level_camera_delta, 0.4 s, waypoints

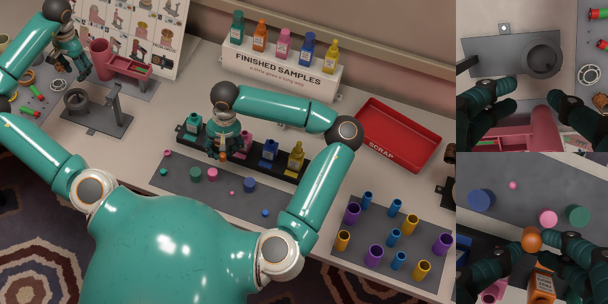R 9 1392 914, -1 100 -3, -100 -1 -1, 13, tips 0 -16 145, 12 16 147, -12 13 147. L -411 1337 1147, 0 100 0, -86 0 50, 28, tips 0 23 146, 12 -22 147, -12 -22 146. Base. Camera 1520, 1 84 55, 100 -2 0

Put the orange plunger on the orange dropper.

R489475591500411502497t500501500i500498500m500500500 L500500500500500500501t500500500i500500500m500500500 B500500500
